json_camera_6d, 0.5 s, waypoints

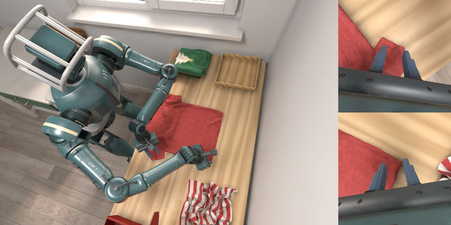R 194 230 968, 55 26 79, 31 82 -49, 34. L -80 210 1008, 30 70 65, -90 43 -5, 34. Base. Camera 1045, -14 -42 -89
{"right": {"position": [0.194, 0.230, 0.968], "rotation": [0.773, -0.513, -0.374, 0.308, 0.818, -0.486], "gripper": 0.034}, "left": {"position": [-0.080, 0.210, 1.008], "rotation": [0.313, 0.570, -0.760, -0.900, 0.434, -0.045], "gripper": 0.034}, "base": [0.000, 0.000, 0.000]}

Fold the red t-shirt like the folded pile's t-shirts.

{"right": {"position": [0.188, 0.234, 0.978], "rotation": [0.495, -0.865, -0.078, 0.786, 0.484, -0.384], "gripper": 0.034}, "left": {"position": [-0.075, 0.223, 1.017], "rotation": [0.203, 0.626, -0.753, -0.947, 0.321, 0.012], "gripper": 0.034}, "base": [0.000, 0.000, 0.000]}
